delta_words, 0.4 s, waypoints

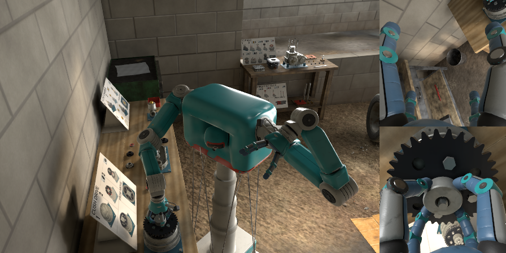R -165 1024 899, -1 100 1, -95 -1 -32, 40, tips 0 -27 122, 27 0 122, 0 27 122, -27 0 122. L 191 623 765, -74 61 -29, -27 12 95, 126, tips 0 73 123, 73 0 123, 0 -73 123, -73 0 123. Base. Camera 1161, -2 52 85, 100 3 0

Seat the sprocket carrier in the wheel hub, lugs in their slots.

R right 1 down 7 close 15t500531480i459501471m497457467r544501466 L right 1 away 1 tipaway 0r500500500 B500500500
